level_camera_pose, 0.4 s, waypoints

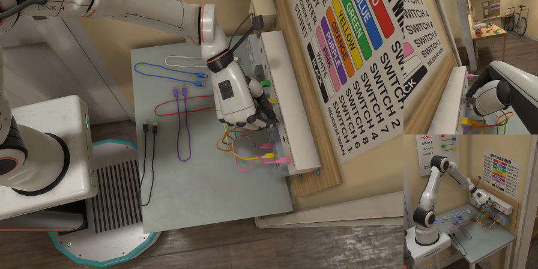R 175 671 275, 70 71 -7, -10 0 -99, 0, tips 17 61 174, 24 76 177, 9 64 89, -14 61 80, -32 59 72. Camera 920, -1 95 32, 100 1 0
R544668319570571493490500401000t500500500i500500500m500500500r500500500l500500500

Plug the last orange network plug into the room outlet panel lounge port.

R545669319570571493489501401000t506510497i503486494m500500501r499500500l501500500
